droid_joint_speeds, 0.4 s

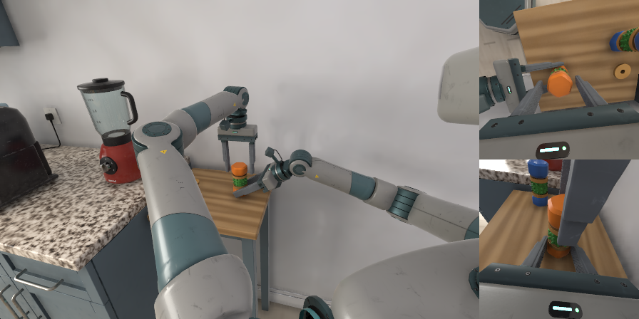R joints 65 16 -62 91 -122 53 8, 738 136 878, 44 72 -54, 85 -52 0, 56. L joints 105 19 -96 64 -77 95 -162, 737 133 966, 0 0 -100, 45 89 0, 80. Torso joints 566. Base. Camera -34 251 1388, 89 -14 -44, -18 -98 -5

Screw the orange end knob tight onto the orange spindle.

[0.00, 0.00, 0.00, 0.00, 0.01, 0.00, 0.00, 0.38, 0.04, -0.02, 0.01, -0.05, 0.03, 0.05, 0.07, 0.37, 0.000, 0.000, 0.000, 0.000]
